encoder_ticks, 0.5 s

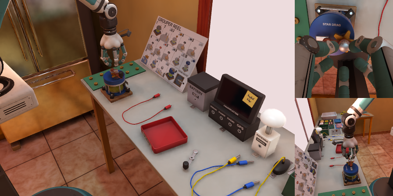R joints -1 29 105 0 46 150, 586 6 205, 0 0 -100, -86 -51 0, 36, tips 0 -26 147, 25 -8 147, 15 21 147, -15 21 147, -25 -8 147. Torso joints 804. Camera -23 -933 810, 52 61 -60, 73 -68 -5
2042,2381,3241,2049,2570,3756,36,0,-26,147,25,-8,147,15,21,147,-15,21,147,-25,-8,147,804

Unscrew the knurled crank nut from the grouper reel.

2039,2386,3237,2049,2567,3806,37,0,-26,146,26,-8,147,15,21,147,-15,21,147,-25,-8,147,804
